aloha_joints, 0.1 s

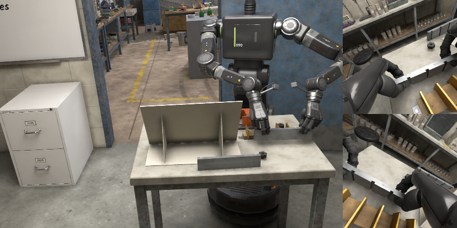R joints 66 -7 -85 56 41 -52 59, 545 173 65, -5 16 -99, 95 31 0, 9, tips 16 35 124, 25 58 126, 5 59 125, -10 43 56, -22 42 51. L joints 30 63 -48 102 40 -45 68, 494 328 64, 10 -32 -94, -95 -31 0, 9, tips 15 -35 124, 24 -59 126, 7 -59 125, -10 -42 56, -22 -42 51. Torso joints 374. Base. Camera 1926 310 765, -84 -36 -40, -37 93 -7
[0.529, 1.097, -0.844, 1.776, 0.699, -0.788, 1.183, 0.09, 0.015, -0.035, 0.124, 0.024, -0.059, 0.126, 0.007, -0.059, 0.125, -0.010, -0.042, 0.056, -0.022, -0.042, 0.051, 1.151, -0.114, -1.491, 0.980, 0.712, -0.906, 1.027, 0.09, 0.016, 0.035, 0.124, 0.025, 0.058, 0.126, 0.005, 0.059, 0.125, -0.010, 0.043, 0.056, -0.022, 0.042, 0.051, 0.374, 0.000, 0.000, 0.000]

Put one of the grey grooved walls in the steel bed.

[0.581, 1.140, -0.817, 1.855, 0.766, -0.871, 1.176, 0.00, 0.019, -0.067, 0.108, 0.020, -0.040, 0.118, 0.005, -0.045, 0.117, -0.010, -0.042, 0.056, -0.021, -0.041, 0.052, 1.209, -0.073, -1.458, 1.085, 0.747, -0.994, 1.035, 0.00, 0.021, 0.068, 0.108, 0.021, 0.041, 0.118, 0.005, 0.043, 0.117, -0.010, 0.043, 0.055, -0.021, 0.041, 0.051, 0.374, 0.000, 0.000, 0.000]
